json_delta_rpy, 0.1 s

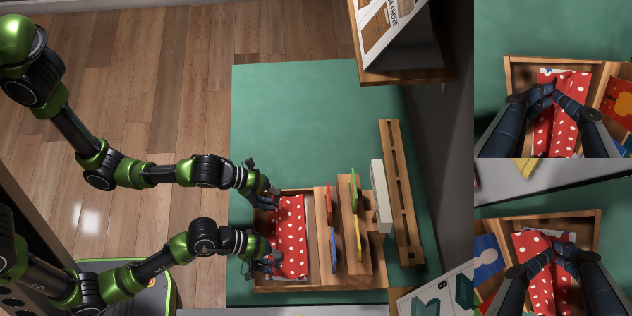R 638 -88 45, 45 0 -89, -89 0 -45, 0, tips 0 -4 147, 12 6 147, -12 6 147. L 638 101 46, 45 0 -89, 89 0 45, 0, tips 0 5 147, 12 -5 147, -12 -5 148. Base. Camera 677 -737 1433, -8 58 -81, 100 1 -9

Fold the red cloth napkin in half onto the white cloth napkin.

{"right": {"position": {"x": -0.1, "y": 0.0, "z": -0.6}, "rotation": {"roll": 0.0, "pitch": -0.1, "yaw": 0.0}}, "left": {"position": {"x": 0.3, "y": -0.2, "z": -0.3}}}
